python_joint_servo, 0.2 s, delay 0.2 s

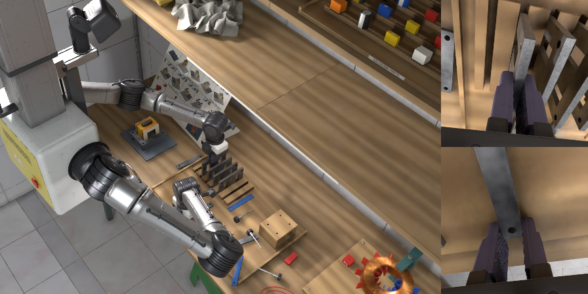R joints 41 61 -85 129 48 -77 76, 297 -256 21, 0 0 -100, -6 -100 0, 18. L joints 66 -10 -83 58 64 -86 64, 523 -151 94, 0 0 -100, -6 -100 0, 8. Torso joints 388. Base. Camera -344 -1048 1544, 47 47 -74, 73 -68 3
right.servo_j([0.720, 1.060, -1.477, 2.250, 0.831, -1.342, 1.324])
right.gripper.move(0.018)
left.servo_j([1.148, -0.175, -1.450, 1.014, 1.116, -1.507, 1.115])
left.gripper.move(0.008)
torso.move(0.388)
base.move(0.000, 0.000, 0.000)

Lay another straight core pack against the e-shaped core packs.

right.servo_j([0.743, 1.041, -1.465, 2.279, 0.854, -1.388, 1.349])
right.gripper.move(0.000)
left.servo_j([1.119, 0.102, -1.352, 1.396, 1.178, -1.453, 1.161])
left.gripper.move(0.000)
